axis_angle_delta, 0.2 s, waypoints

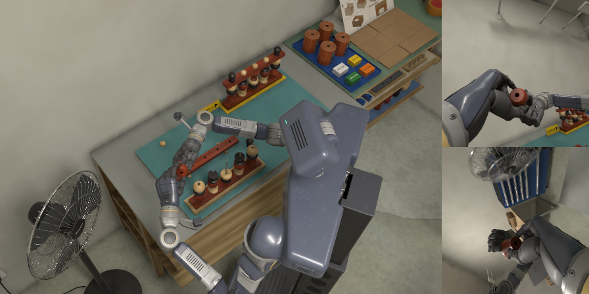R 463 -20 367, -33 80 50, 39 60 -69, 12, tips 16 28 124, 15 64 126, 7 45 63, -10 43 56, -22 42 51. L 447 11 385, 13 -94 -32, -44 24 -87, 26, tips 15 -17 124, 15 -73 125, 7 -43 71, -9 -40 63, -21 -39 57. Base. Camera 31 686 1650, 21 -53 -82, -93 -38 1

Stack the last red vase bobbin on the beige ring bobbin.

right position: 0.0 0.0 0.0; gripper: 1.5; thumb: 0.0 -0.2 0.0; index: 0.0 0.3 0.0; middle: 0.0 0.0 0.0; ring: 0.0 0.0 0.0; little: 0.1 -0.1 0.0
left position: 0.0 0.0 0.0; gripper: 1.1; thumb: 0.1 -1.5 -0.2; index: 0.1 1.4 -0.3; middle: 0.0 0.0 -0.2; ring: 0.0 0.0 -0.2; little: 0.1 -0.1 -0.3
base: 0.0 0.0 0.0
